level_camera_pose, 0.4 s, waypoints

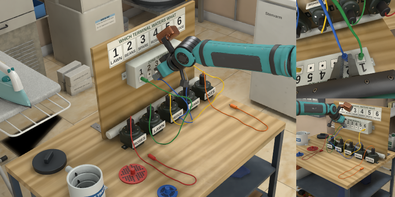R -8 910 1518, -50 71 50, -70 0 -71, 13. Camera 1144, -3 55 83, 100 5 0
R498728629450571550430500429013

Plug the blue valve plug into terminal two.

R496728631449571549430500428000
